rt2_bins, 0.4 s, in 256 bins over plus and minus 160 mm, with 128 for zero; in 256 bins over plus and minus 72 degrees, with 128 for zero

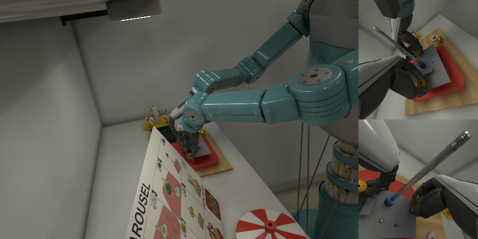R 596 -134 881, 0 0 -100, 96 -29 0, 21, tips 15 29 125, 24 65 126, 7 64 126. L 582 -11 882, 0 0 -100, -42 91 0, 21, tips 15 -29 125, 24 -64 126, 6 -65 125. Base. Camera 624 678 1338, -3 -90 -44, -99 9 -13

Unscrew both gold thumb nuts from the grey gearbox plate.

0 128 128 128 128 128 166 246 128 131 126 128 128 127 127 128 127 127 128 127 129 128 166 243 129 126 126 128 126 127 128 124 127 128 128 128
